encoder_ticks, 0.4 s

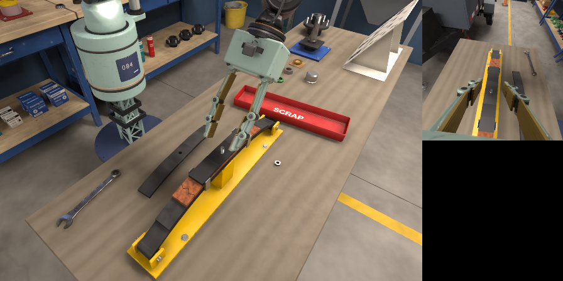R joints 5 46 87 -47 53 -65, 904 -275 187, 2 -59 -81, -100 -2 0, 65. Torso joints 147. Camera 1173 -673 645, -43 56 -71, 78 62 2
2104,2568,3039,1511,2655,1309,65,147

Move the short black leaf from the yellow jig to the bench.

2104,2573,3038,1510,2655,1311,65,147
